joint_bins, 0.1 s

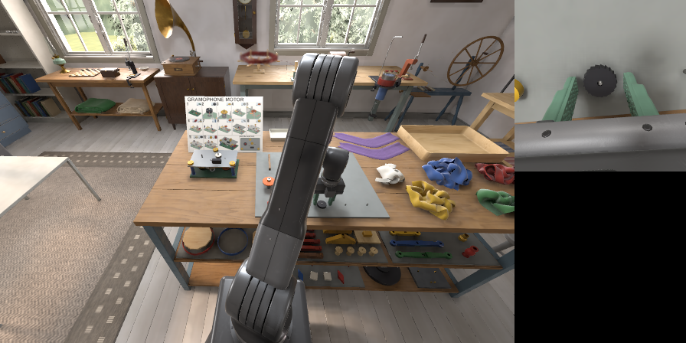R joints 23 45 92 0 43 -24, 474 -243 29, 0 0 -100, 2 -100 0, 52. Torso joints 430. Base. Head 3 41. Camera -84 2 679, 75 3 -66, 5 -100 0

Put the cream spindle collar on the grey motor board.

124 122 127 128 135 132 121 128 128 128 128 128 128
